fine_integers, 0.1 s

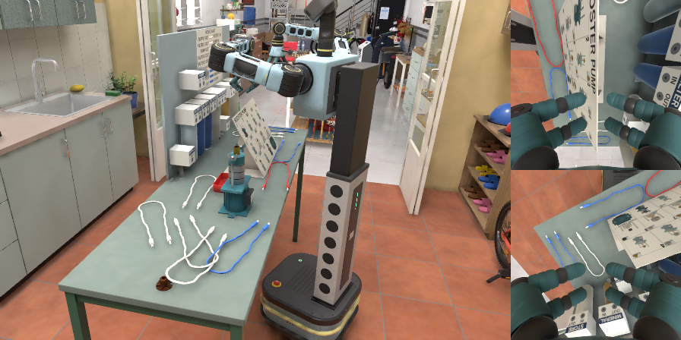R 456 -288 388, 0 0 -100, 0 100 0, 22, tips 19 -19 109, 19 19 109, -19 19 109, -19 -19 109. L 432 25 330, 1 1 -100, 92 39 1, 23, tips 19 20 109, 19 -19 109, -19 -19 109, -19 19 109. Base. Camera -642 1472 722, 52 -76 -40, -82 -58 3
45632,-28821,38816,73,31387,-33,2177,1860,-1909,10921,1857,1888,10911,-1857,1949,10928,-1857,-1944,10930,43191,2458,32985,17332,26163,134,2254,1854,1953,10928,1857,-1921,10898,-1857,-1914,10891,-1857,1888,10918,0,0,0

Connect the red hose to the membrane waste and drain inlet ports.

45433,-28884,38832,-202,31390,-26,2173,1860,-1884,10906,1857,1892,10949,-1857,2009,10948,-1857,-1936,10937,43134,2429,33093,17107,26322,141,2241,1854,1946,10937,1857,-1956,10945,-1857,-1949,10937,-1857,1882,10935,-10,-1,-1
